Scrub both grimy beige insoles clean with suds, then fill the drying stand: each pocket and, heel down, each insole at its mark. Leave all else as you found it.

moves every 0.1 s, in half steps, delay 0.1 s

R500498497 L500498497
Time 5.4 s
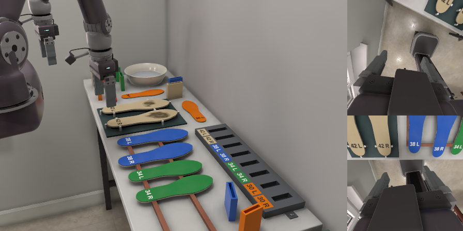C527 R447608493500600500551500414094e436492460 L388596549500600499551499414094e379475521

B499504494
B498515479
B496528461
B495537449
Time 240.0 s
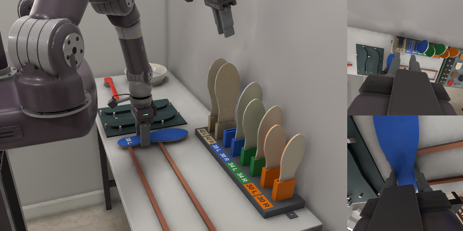C527 R475644492500600500534500406051e464527461 L537558490527596510534500406028e458475487

hold
R498470499
R500440500
R502410497501498498500
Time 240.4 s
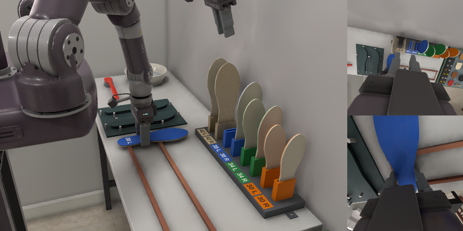C527 R475644492500600500534500406051e464525460 L538558490527596510534500406028e458475487

R508396493501492496500
R518398486504482491500
R529408479508474483500
R534414476510468480500
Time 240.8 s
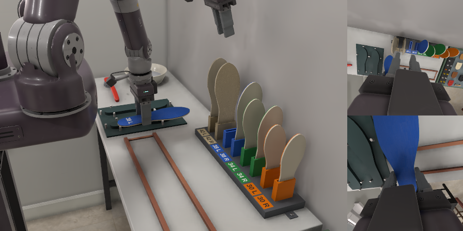C527 R477623491504600503540501408051e462508453 L537558490527596510534500406028e458475487

R534416476510466480500
R534418476510466480500
R534418478512468481500
R533418480513468483500
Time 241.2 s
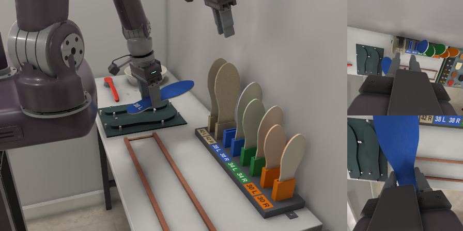C527 R485605486515598514561502421051e460494440 L538558490527596510534500406028e458475487

R533418480515468484500e494438442 Le500500500
R533424477515468484500e499440452 Le500500500
R534438476514468485500e503448460 Le500500500
R530470478511476489500e501484463 Le499500502
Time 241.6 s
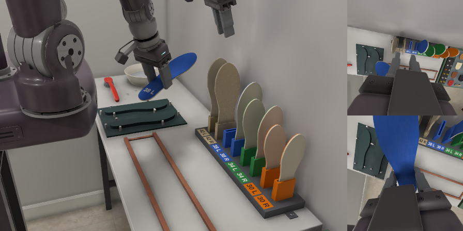C527 R492589482522593529578502437051e459481428 L537558490527596510534500406028e458475487

R526498479509484492500e497518465 Le500500500
R522512481508486493500e497532468 Le500500500
R516514482506486495500e505522481
R516516482508486496500e512516491
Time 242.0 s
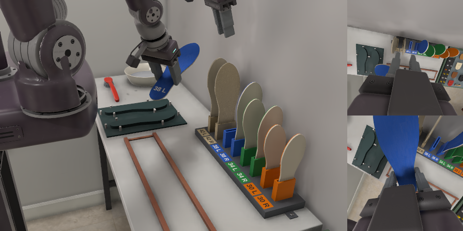C527 R497586478522589539586501449051e458482420 L538558490527596510534500406028e458475487

R519522482508484496500e518516496 Le500504500
R521524483508484496500e521520496 Le500498500
R521524483509486494500e519524495 Le500494500
R521526483510484493500e520530490 L496500499498500499506e500496500
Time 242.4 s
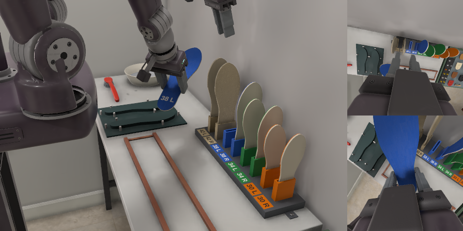C527 R502591475519586547591502459051e462486419 L538558490527596510534500406028e457476487

R527538475513478493500e533542490 L483512499491502498500e499496502
R533550470518472493500e556554490 L468530503482506497500e494494508
R528562476520468493500e570566494 L455544506472512497500e489492511
R517572485522468494500e572578495 L446554509466514494500e489494517
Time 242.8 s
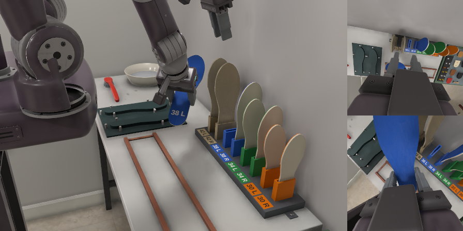C527 R508599470514580559597502474051e470494417 L535561490529596504532494406034e456474489

R504578495521468496500 L439556511462514494500
R493578500521468496500 L436556511462514494500
R489568501520474497500 L437556510464516495500
R492552501514480498500 L438556508464516495500
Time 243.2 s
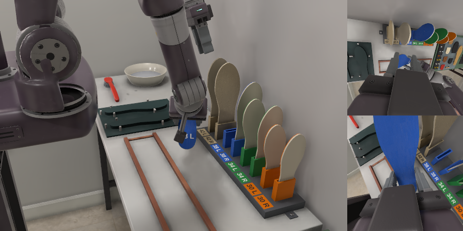C527 R511615469501569572600501498051e484512416 L523573492532592476522469408034e453473497

R494528501507488500500 L438556508462514494500
R496508499 L440554509463514492500
R496500499 L450544509470512492500
L461532505478510496500
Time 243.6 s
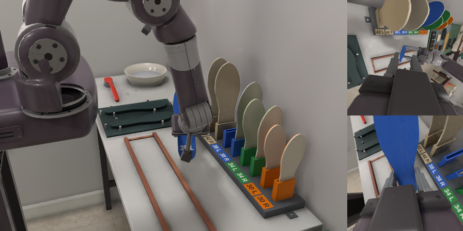C527 R510622469494564577600501508051e489522416 L510585494532580450511444418034e458479509

L477516500487506497500
L491506498
R498498499
hold
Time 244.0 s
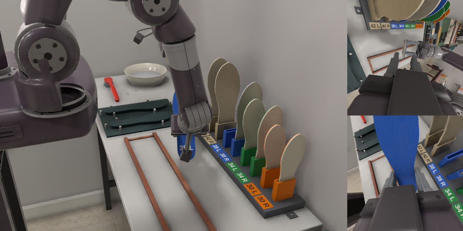C527 R510622469494564576600501508051e489522416 L505590495532573440506435424034e460484516

hold
hold
hold
L499498502
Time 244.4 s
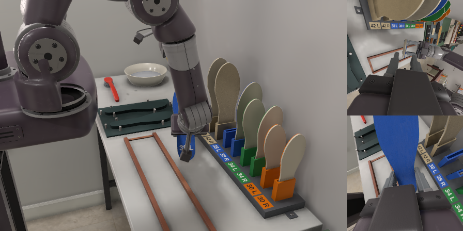C527 R510622469494564576600501508051e489522416 L505590495531574440506435424034e460484516

hold
hold
hold
L502518484
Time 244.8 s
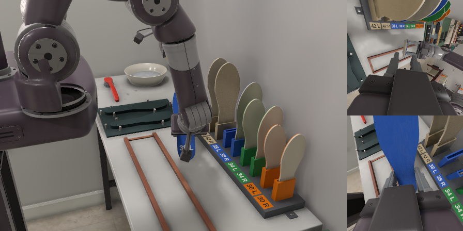C527 R510622469494564576600501508051e489522416 L505590495531574440506435424034e460484516

L508536470499500502500
L512542464
L514538465
L513536467
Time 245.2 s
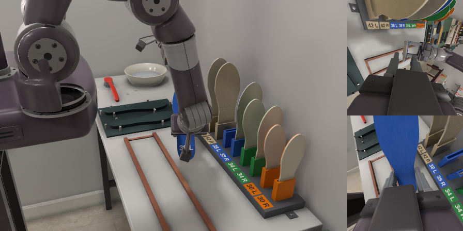C527 R510622469494564576600501508051e489522416 L507596491531574439507435424034e465489515

L511530473
L505516484
hold
L498498499
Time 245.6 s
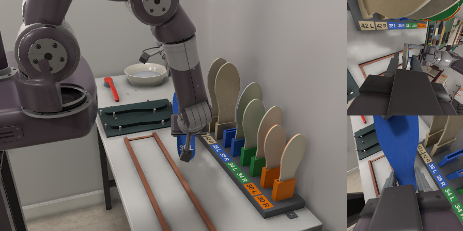C527 R510622469494564576600501508051e489521416 L509602485531574440507435424034e470494512

L497498500500500500466
hold
hold
hold
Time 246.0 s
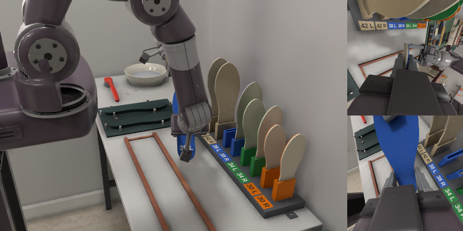C527 R510622469494564576600501508051e489522416 L509602485531574440507435424016e470494512

hold
L498498499
hold
hold
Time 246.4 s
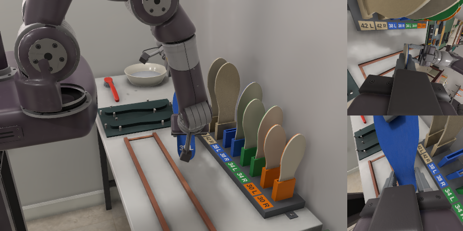C527 R510622469494564576600501508051e489522416 L509602485531574440507435424009e470494512

R498498499500500500514
hold
hold
hold
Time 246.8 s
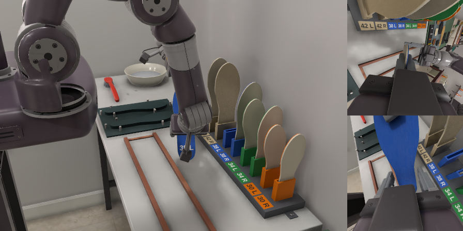C527 R510622469494564576600501507065e489521416 L509602485531574440507435424009e470494512

hold
hold
R499484482498500499500
R498470466494500498500 L500498500
